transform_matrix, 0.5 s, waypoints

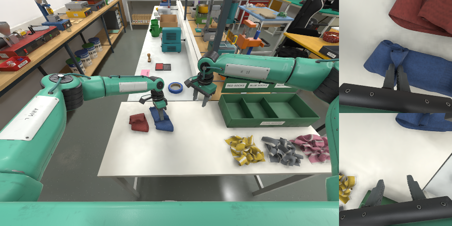R 619 -155 175, 0 0 -100, 77 64 0, 50. L 621 46 39, -30 -12 -95, 88 36 -32, 6. Base. Head 0 49. Camera 136 -1 637, 66 0 -75, 0 -100 0
right matrix: -0.641 0.768 0.002 0.619 0.768 0.641 0.002 -0.155 0.001 0.002 -1.000 0.175; gripper: 0.050
left matrix: -0.382 0.876 -0.296 0.621 0.924 0.362 -0.120 0.046 0.002 -0.320 -0.947 0.039; gripper: 0.006
base: 0.000 0.000 0.000
head: -0.001 0.849

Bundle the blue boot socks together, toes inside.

right matrix: -0.641 0.768 0.001 0.619 0.768 0.641 0.002 -0.155 0.001 0.002 -1.000 0.175
left matrix: -0.411 0.857 -0.312 0.624 0.912 0.385 -0.142 0.046 -0.001 -0.343 -0.939 0.033
